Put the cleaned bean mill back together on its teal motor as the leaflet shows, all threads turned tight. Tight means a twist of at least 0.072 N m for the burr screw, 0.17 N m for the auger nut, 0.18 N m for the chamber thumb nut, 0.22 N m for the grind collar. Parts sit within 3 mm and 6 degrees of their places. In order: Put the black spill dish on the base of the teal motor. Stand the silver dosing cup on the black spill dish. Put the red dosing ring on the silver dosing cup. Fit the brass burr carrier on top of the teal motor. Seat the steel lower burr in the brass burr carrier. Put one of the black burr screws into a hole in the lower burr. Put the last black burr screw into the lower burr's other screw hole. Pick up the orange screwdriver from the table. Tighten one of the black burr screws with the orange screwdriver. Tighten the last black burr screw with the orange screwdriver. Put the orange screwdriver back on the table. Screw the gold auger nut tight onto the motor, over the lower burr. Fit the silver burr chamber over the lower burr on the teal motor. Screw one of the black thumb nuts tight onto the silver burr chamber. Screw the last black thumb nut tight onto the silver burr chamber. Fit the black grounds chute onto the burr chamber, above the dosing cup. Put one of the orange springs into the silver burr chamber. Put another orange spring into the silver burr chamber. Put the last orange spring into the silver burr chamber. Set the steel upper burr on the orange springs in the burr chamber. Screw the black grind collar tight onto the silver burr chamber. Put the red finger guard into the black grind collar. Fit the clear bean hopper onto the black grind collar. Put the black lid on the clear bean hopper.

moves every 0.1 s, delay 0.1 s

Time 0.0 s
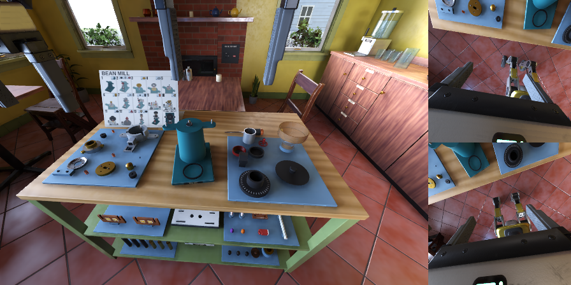C539 R500515302500600500599500485110e563474269 L425528308500600500599500486110e384486250 E508539

hold
R500497500 L500497500
R500491500e500491500 L500491500e500491500
R500483500e500482500 L500483500e500482500
R500477500e500478500 L500477500e500478500
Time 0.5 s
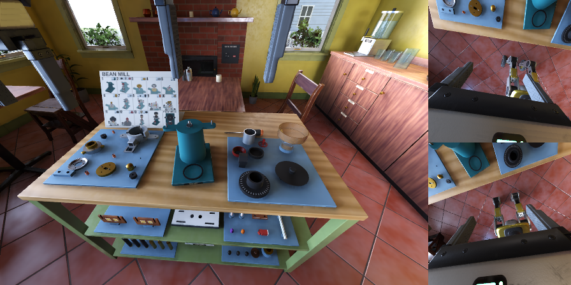C539 R500514302500600500599500485110e563475269 L424527308500600500599500486110e384487250 E508539

R500474500e499478499 L500474500e501477500
R500476500e499479499 L500476500e501478500
R500480499e500480500 L500480500e500480500
R500481500e500480500 L500481500e500480500
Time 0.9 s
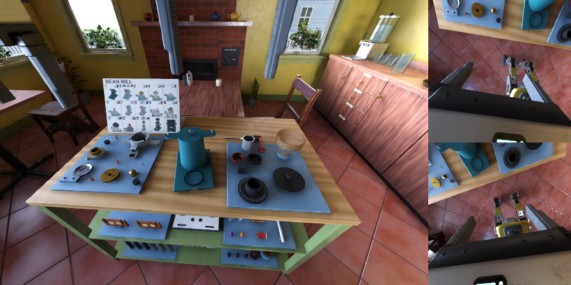C539 R500513302500600500599500485110e562475268 L424526308500600500599500485110e385486250 E508539

R500483500e501480501 L500483500e499481500
R500488500e502483501 L500488500e498484500
L500496500
hold
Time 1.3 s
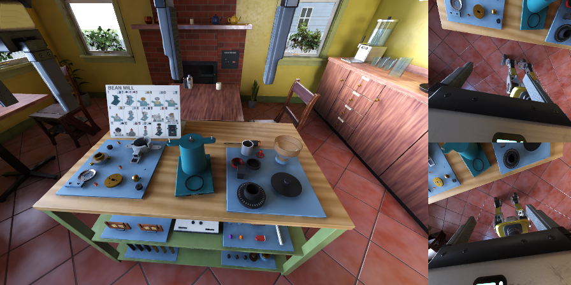C539 R500515302500600500599500485110e563474269 L425528308500600500599500485110e384486250 E508539

hold
hold
hold
R500500500
R502501502500501501500
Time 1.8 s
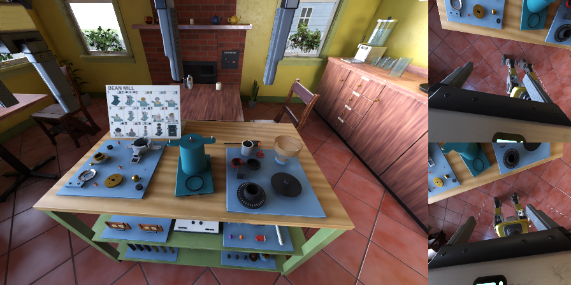C539 R500515302500600500599500485110e563474269 L425528308500600500599500485110e384486250 E508539

R506502504499502502500e508505504
R512504507498504503500e515510508
R517506510498506504500e521515510
R523509514498508506500e528521511
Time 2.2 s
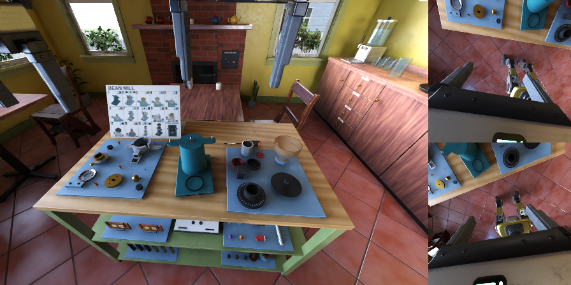C539 R505517305495600498598504479110e569478272 L425528308500600500599500485110e384486250 E508539

R529512516498511507500e534527511
R535516518497514507500e538532510
R540521520496516507500e540537508
R545527520496518507500e543542503
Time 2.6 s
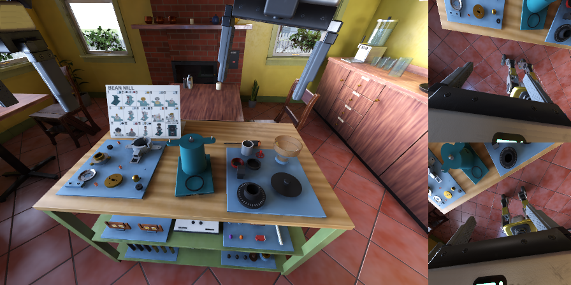C539 R520524312484599496591513460110e585492276 L425528308500600500599500485110e384486250 E508539

R551532518497521507500e545547497
R556536515496524505500e544549490
R560540511496526503500e541548483
R563544506496527502500e539546475
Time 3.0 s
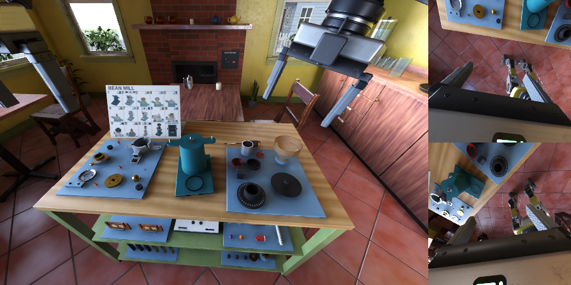C539 R544539319474597498569517430110e604513272 L424528308500600500599500486110e384486250 E508539

R565545499496528500500e536543468
R566544493495529497500e531538464
R564542487495528495500e526530462
R561539481495526493500e522524459 Le500501500
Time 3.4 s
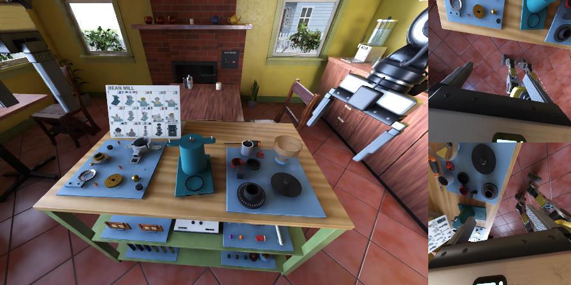C539 R572559316477597502534510406110e618529256 L424527308500600500599500486110e384486250 E508539

R558533477496525492500e517519460
R553527475496522491500e514510461
R546522475496519491500e510506466
R538517477497516491500e507505471
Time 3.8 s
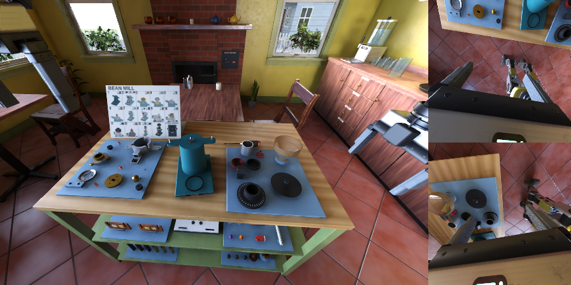C539 R596572306490599502501502400110e625535239 L425528308500600500599500485110e384486250 E508539

R531512481498513492500
R523508485498509494500
R514504490498505496500
R506502496499502498500
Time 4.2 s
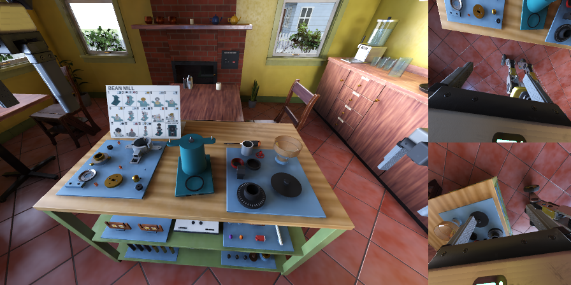C539 R607576299500600500486500401110e626535231 L425528308500600500599500486110e384486250 E508539

hold
hold
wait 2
L500500502501500500500
L500501504503501500500
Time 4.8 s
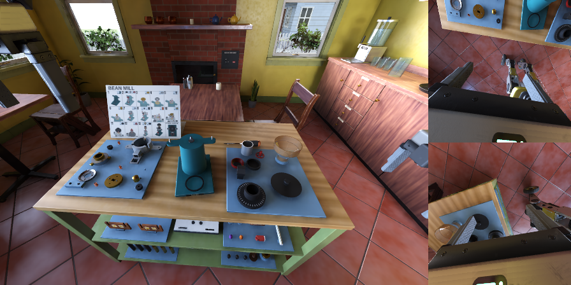C539 R607576299500600500486500401110e626535231 L425528308500600501599500485110e384486250 E508539

L499502507504501500500
L498503510506502500500e500500497
L498504513508502500500e500499495
L499503515510503500500e499501495
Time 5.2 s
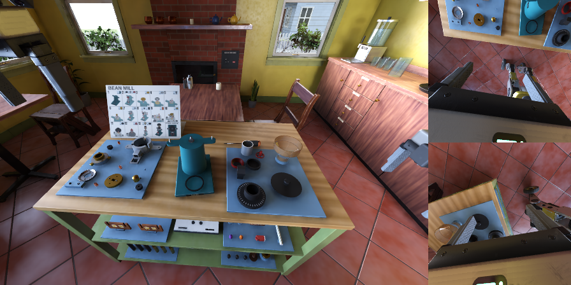C539 R607576299500600500486500401110e626535231 L424529313500599511598502483110e384486249 E508539

L499503518511504500500e498502496
L498503521513505500500e497502495
L497502523514506501500e497502494
L498500524516507501500e497503494
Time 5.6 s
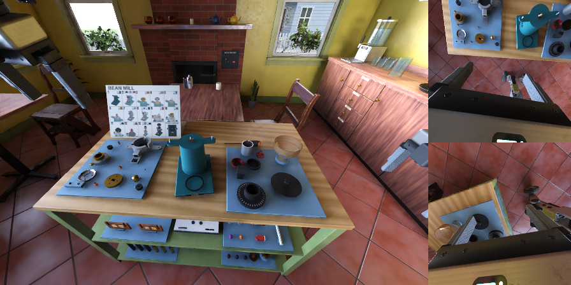C539 R607576299500600500486500401110e626535231 L423530321501596528597506476110e383487247 E508539

L498498525518508502500e497503493
L499496526519509503500e497503492
L501494527520511503500e497504492
L502491527521513503500e496505492
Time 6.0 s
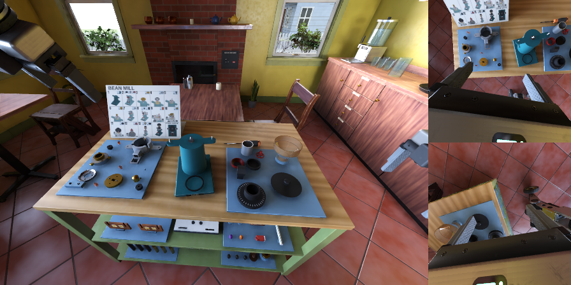C539 R607575299500600500486500401110e626535231 L423528334504582556591520464110e382488244 E508539

L504488525522514505500e494506491
L507485523524516506500e495506491
L510482521525518507500e494508491
L512479518527519508500e493511492
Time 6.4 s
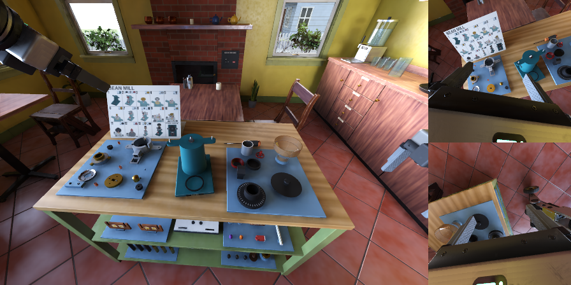C539 R607576299500600500486500401110e626535231 L426522343513562577580540455110e379491240 E508539

L515476514529521509500e492513492
L518473510530523511500e492515494
L521472504532523513500e491518496
L524475498532523515500e490522499
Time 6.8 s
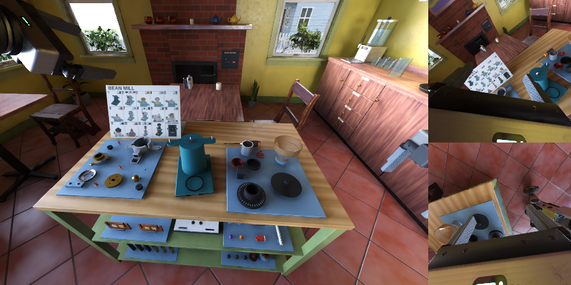C539 R607576299500600500486500401110e626535231 L435510348538522590551576460110e376497237 E508539

L525478493532523516500e489524502
L525483488531522516500e490525504
L527488483530521517500e491526506
L528494480530521518500e492526509
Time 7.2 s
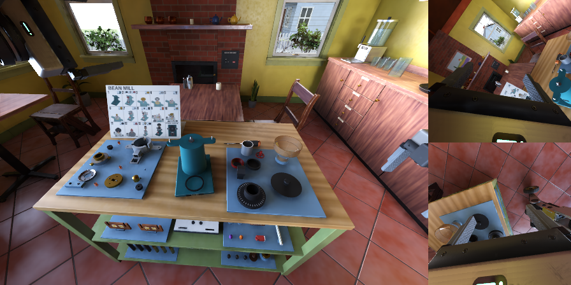C539 R607575299500600500486500401110e626535231 L447503342564496576519598490110e372508239 E508539

L529502476530521518500
L530509473530521519500
L531516469529522520500e497522513
L530523467528523520500e498523515
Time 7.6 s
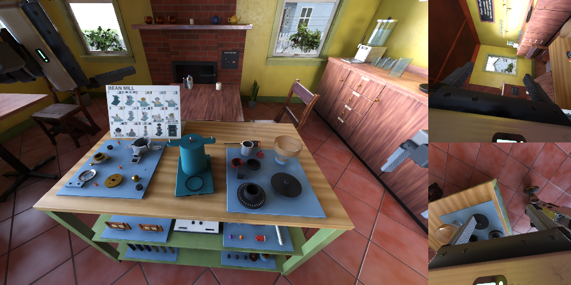C539 R607576299500600500486500401110e626535231 L460508329588490547493594533110e369518244 E508539

L528531466528523520500e499524517
L525537465527523521500e500522517
L522542465526524521500
L518547467525524522500
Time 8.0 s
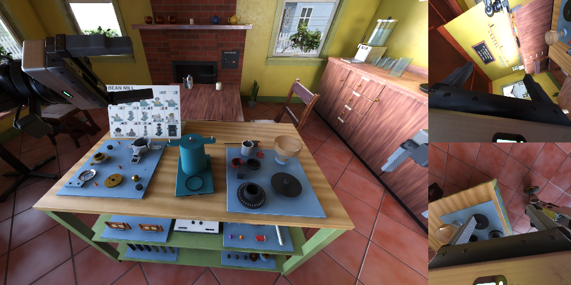C539 R607575299500600500486500401110e626535231 L471525314599508512486569571110e370528251 E508539

L513551471524523522500
L508553474524523522500e505516520
L503554478522523522500e506511520
L498552483521523522500
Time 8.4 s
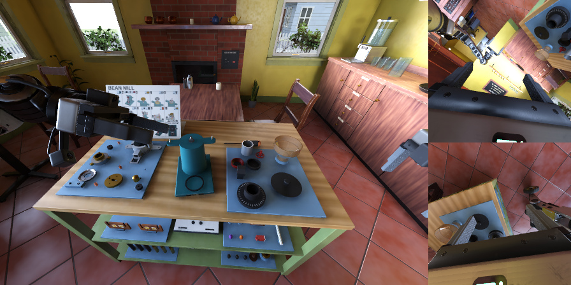C539 R607575299500600500486500401110e626535231 L474545304593536489496540592110e372535260 E508539

L493550488520522522500
L489548493519521522500
L486544497518520521500e510508519
L484540501516519521500e509505518
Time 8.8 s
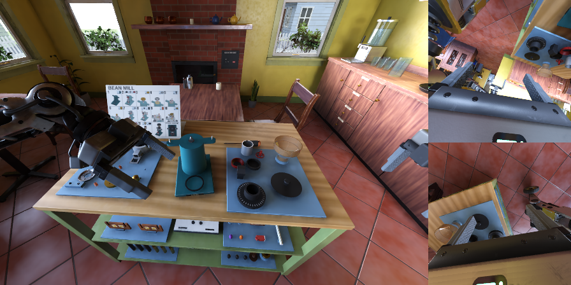C539 R607576299500600500486500401110e626535231 L468569300567571477522511597110e375540268 E508539

L483535505515517520500e509504517
L482530508515516519500e510505516
L482525511514514519500e510503516
L482520512512513518500e509501515
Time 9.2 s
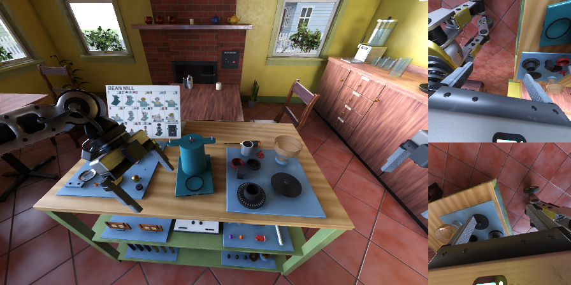C539 R607576299500600500486500401110e626535231 L461581304538591482542500591110e379542275 E508539

L483516513510511516500
L484513513510510515500
L486510512509509514500
L488506511508507512500
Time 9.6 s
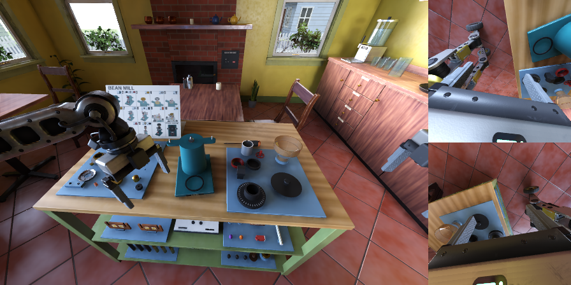C539 R607575299500600500486500401110e626535231 L455586309517598490554499584110e383542280 E508539

L489504511506506510500
L491503509505505509500
L493502508505504507500
L495501506504503505500
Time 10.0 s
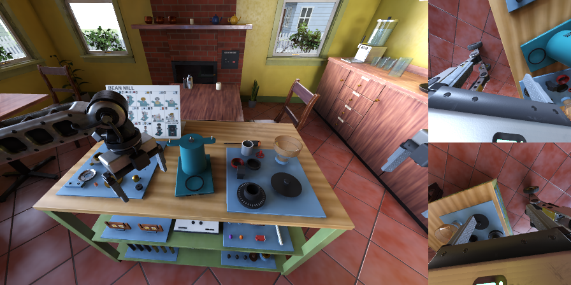C539 R607575299500600500486500401110e626535231 L451587313504600498561499579110e385542282 E508539

L497500503502502504500
L499500501
hold
hold
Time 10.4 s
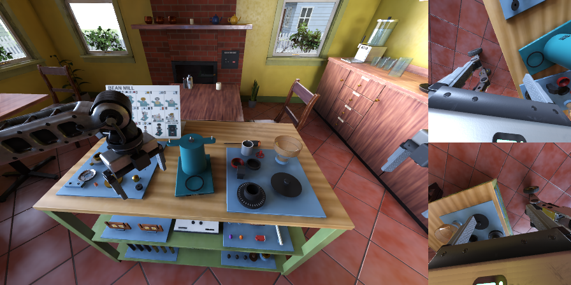C539 R607575299500600500486500401110e626535231 L450587314500600500562500578110e386542283 E508539

hold
E487502
E461506
E427511
E396515
E376518
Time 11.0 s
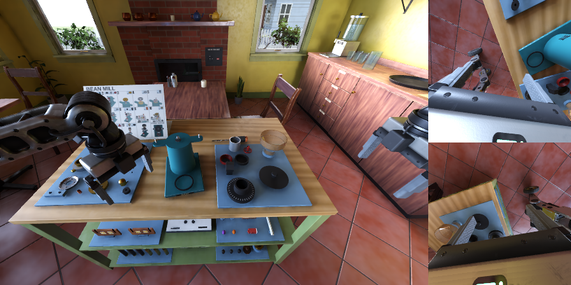C541 R591575319500600500505500400110e623534256 L434587304500600500546500589110e377542261 E497541

E371519
E381518
E406514
E442509
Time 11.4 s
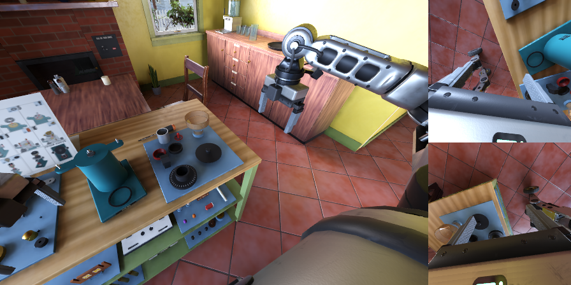C546 R530573355500600500555500417110e590533317 L403585262500600500494500600110e376540195 E466546

hold
hold
hold
hold
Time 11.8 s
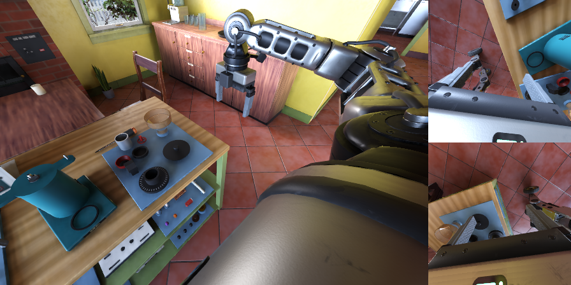C547 R512572359500600500567500426110e576532330 L399584248500600500480500598110e382539179 E458547

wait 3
B500500503
B501500508
B502500515
B503500522
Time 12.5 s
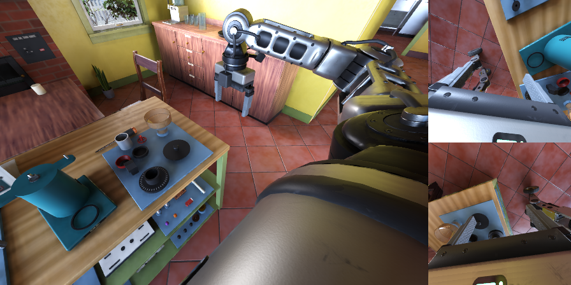C547 R512572359500600500567500426110e575532331 L399584248500600500480500598110e382539178 E458547

R499500500 L499500500 B504500528
L499500499 B504500534
B505500540
B505500545
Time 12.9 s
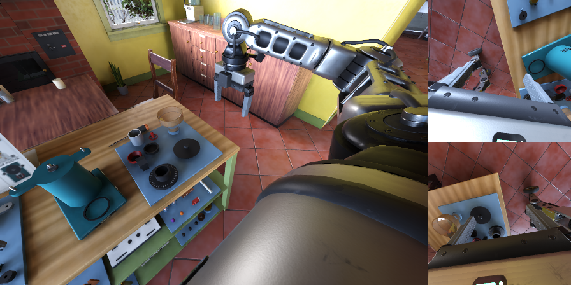C547 R511572359500600500567500426110e576532330 L399584248500600500480500598110e382539178 E458547

B506501551
R499500500 B507501556
B508500561
B508500565
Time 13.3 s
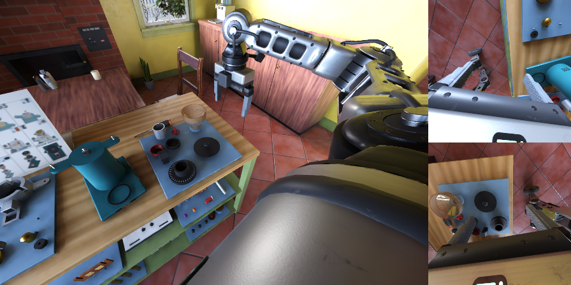C547 R511572359500600500567500426110e576532331 L399584248500600500480500598110e382539178 E458547

B508501569
L500500499 B509501572
B509500575
B510500578
